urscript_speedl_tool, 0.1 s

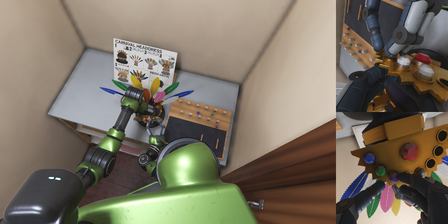R -74 1064 433, -13 -6 99, -98 -17 -14, 22, tips 0 -20 146, 12 19 147, -12 20 147. L -91 1066 481, 57 82 3, -82 57 -8, 0, tips 0 0 141, 12 -1 145, -12 0 145. Base. Camera 2022, 0 91 42, 100 0 0

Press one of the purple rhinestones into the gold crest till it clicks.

speedl(in_tool([-0.003, 0.009, -0.010, 0.00, 0.00, 0.00]), a=5) # right
rq_move(214) # right
set_thumb([0.000, 0.000, 0.000]) # right
set_index([0.000, 0.000, 0.000]) # right
set_middle([0.000, 0.000, 0.000]) # right
speedl(in_tool([-0.007, 0.004, -0.002, 0.00, 0.00, 0.00]), a=5) # left
rq_move(255) # left
set_thumb([0.000, 0.000, 0.000]) # left
set_index([0.000, 0.000, 0.010]) # left
set_middle([0.000, -0.001, 0.010]) # left
set_base([0.000, 0.000, 0.00])
